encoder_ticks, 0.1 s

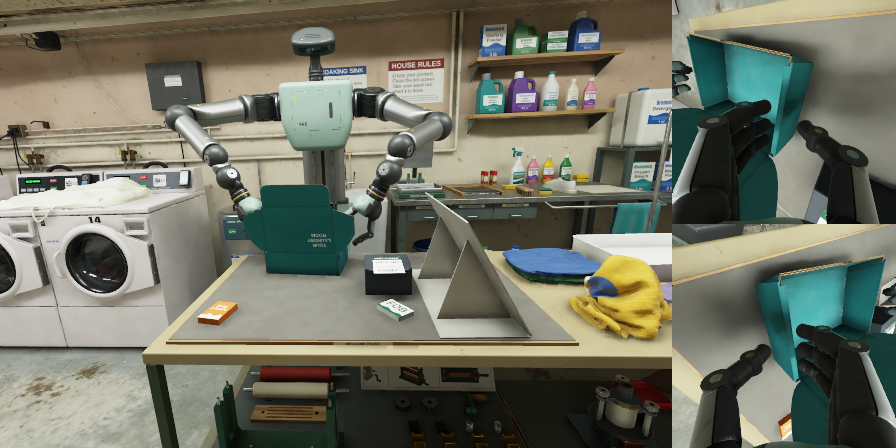R joints 81 50 -113 101 -34 4 61, 522 -141 923, 12 51 -85, 20 83 53, 30, tips 0 -25 145, 23 23 146, 0 23 147, -23 23 147. L joints 65 42 -81 84 -60 8 35, 555 127 928, -1 -53 -85, 3 85 -53, 30, tips 0 25 145, 23 -23 146, 0 -23 146, -23 -23 147. Torso joints 859. Base. Camera 1567 146 1222, -97 -6 -24, -5 100 -4
2974,2616,765,3200,1665,2095,2745,30,0,-25,145,23,23,146,0,23,147,-23,23,147,2783,2527,1122,3002,1367,2145,2449,30,0,25,145,23,-23,146,0,-23,146,-23,-23,147,859,0,0,2048

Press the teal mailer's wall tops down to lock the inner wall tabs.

2955,2610,763,3196,1679,2074,2740,30,0,-24,145,23,23,146,0,23,147,-23,22,147,2773,2507,1114,2961,1380,2155,2421,30,0,26,145,23,-23,146,0,-23,146,-23,-23,147,859,0,0,2048
